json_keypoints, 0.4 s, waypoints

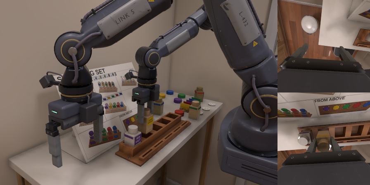R 423 178 106, 0 0 -100, -6 -100 0, 45. L 398 515 158, 0 0 -100, 0 -100 0, 110. Base. Camera 59 808 427, 51 -81 -29, -84 -54 3
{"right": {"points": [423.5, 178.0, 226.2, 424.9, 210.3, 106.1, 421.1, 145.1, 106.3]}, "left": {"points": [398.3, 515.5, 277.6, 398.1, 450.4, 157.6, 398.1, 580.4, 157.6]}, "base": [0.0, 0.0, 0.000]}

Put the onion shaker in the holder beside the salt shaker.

{"right": {"points": [423.7, 177.3, 223.7, 424.7, 204.8, 103.6, 421.6, 149.2, 103.7]}, "left": {"points": [398.1, 515.7, 277.4, 397.9, 450.6, 157.4, 397.9, 580.6, 157.3]}, "base": [0.2, -0.1, 0.000]}
